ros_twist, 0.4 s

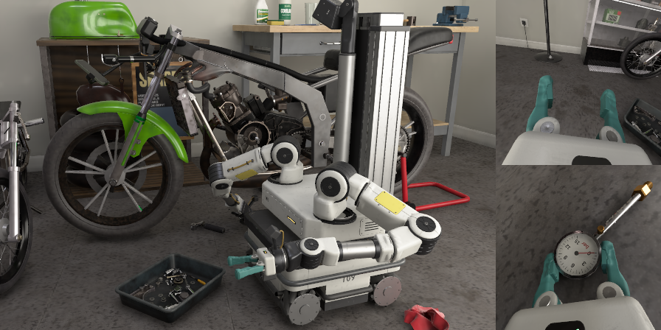R 18 -606 17, -59 -49 -64, -64 77 0, 63. L 428 336 336, 99 -10 -7, -11 -99 -12, 72. Camera 767 1321 910, -34 -90 -29, -94 35 1

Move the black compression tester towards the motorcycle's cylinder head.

right_twist: {linear: {x: 0.040, y: 0.032, z: 0.043}, angular: {x: 0.00, y: 0.00, z: 0.00}}
right_gripper: {position: 0.053}
left_twist: {linear: {x: 0.000, y: 0.000, z: 0.000}, angular: {x: 0.00, y: 0.00, z: 0.00}}
left_gripper: {position: 0.072}
